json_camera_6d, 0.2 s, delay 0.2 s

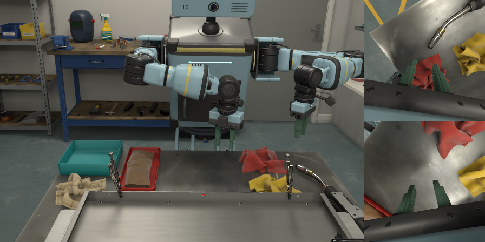R 151 80 1301, -1 93 36, 90 17 -40, 37. L 423 42 1317, -1 93 36, -64 27 -72, 34. Base. Camera 659, 1 -93 -36
{"right": {"position": [0.151, 0.080, 1.301], "rotation": [0.437, -0.324, 0.839, 0.899, 0.169, -0.404], "gripper": 0.037}, "left": {"position": [0.423, 0.042, 1.317], "rotation": [0.767, 0.242, -0.594, -0.641, 0.271, -0.718], "gripper": 0.034}, "base": [0.000, 0.000, 0.000]}

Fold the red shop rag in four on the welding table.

{"right": {"position": [0.213, 0.107, 1.320], "rotation": [0.548, -0.298, 0.781, 0.836, 0.204, -0.509], "gripper": 0.037}, "left": {"position": [0.431, 0.051, 1.304], "rotation": [0.705, 0.266, -0.657, -0.709, 0.249, -0.660], "gripper": 0.034}, "base": [0.000, 0.000, 0.000]}
